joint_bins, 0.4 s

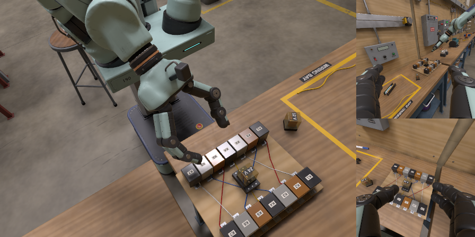R joints -9 18 4 114 127 -17 -47, 684 -135 1115, 66 20 -72, 30 -95 1, 80, tips 0 -52 177, 15 50 178, -15 50 178. L joints 53 -3 -5 129 38 99 -87, 436 377 1204, 72 -67 -15, -69 -72 -9, 152, tips 0 92 177, 15 -91 178, -15 -91 178. Torso joints 521. Camera 881 -257 1513, -55 20 -81, 51 85 -13

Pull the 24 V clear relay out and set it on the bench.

107 169 125 82 176 69 151 137 128 128 128 128 128 128 128 128 128 128 128 128 128 128 128 128 255 128 128 128 128 128 128 128 128 128 128
